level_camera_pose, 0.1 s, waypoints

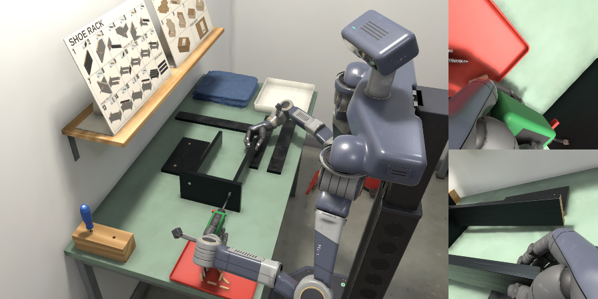R 127 1037 1332, -22 55 -80, -96 2 28, 9, tips 18 32 124, 22 56 124, 2 57 124, -13 57 122, -27 57 108. L -19 998 873, 32 4 94, 24 -97 -4, 35, tips 20 -23 124, 20 -74 125, 4 -71 125, -12 -67 122, -28 -68 109. Base. Camera 1093, 0 62 79, 100 0 0
R532759583478555420404502528009t500500500i500500500m500500500r500500500l500500500 L495750468532504594524403496035t500500500i500500500m500500500r500500500l500500500 B500500500

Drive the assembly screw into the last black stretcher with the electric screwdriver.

R531762582478555419404504529000t506550468i497475487m502486493r501491497l500499500 L495749468532504595526404496020t493453477i500532488m501516494 B500501500
